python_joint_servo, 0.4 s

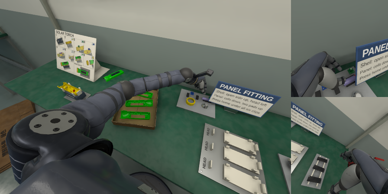R joints 35 109 -17 116 100 -65 21, 426 -442 295, 0 0 -100, 100 0 0, 96, tips 15 -12 123, 21 106 124, 4 106 125, -13 107 122, -28 104 102. L joints 60 24 -60 73 48 -45 62, 717 43 68, 11 -58 -81, -99 -11 -5, 9, tips 15 -30 125, 15 -63 125, 6 -44 74, -10 -40 66, -21 -39 59. Torso joints 635. Base. Head 37 48. Camera 113 47 545, 53 40 -74, 60 -80 0
right.servo_j([0.611, 1.894, -0.296, 2.017, 1.739, -1.140, 0.367])
right.gripper.move(0.096)
right.move_thumb(0.015, -0.012, 0.123)
right.move_index(0.021, 0.106, 0.124)
right.move_middle(0.004, 0.106, 0.125)
right.move_ring(-0.013, 0.107, 0.122)
right.move_little(-0.028, 0.104, 0.102)
left.servo_j([1.043, 0.413, -1.047, 1.266, 0.834, -0.783, 1.081])
left.gripper.move(0.009)
left.move_thumb(0.015, -0.030, 0.125)
left.move_index(0.015, -0.063, 0.125)
left.move_middle(0.006, -0.044, 0.074)
left.move_ring(-0.010, -0.040, 0.066)
left.move_little(-0.021, -0.039, 0.059)
torso.move(0.635)
base.move(0.000, 0.000, 0.000)
head.move(0.644, 0.839)

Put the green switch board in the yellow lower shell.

right.servo_j([0.608, 1.892, -0.294, 2.015, 1.739, -1.141, 0.366])
left.servo_j([1.038, 0.383, -1.034, 1.210, 0.821, -0.746, 1.091])
left.move_thumb(0.015, -0.030, 0.124)
left.move_index(0.015, -0.064, 0.126)
left.move_middle(0.006, -0.044, 0.075)
left.move_ring(-0.010, -0.040, 0.065)
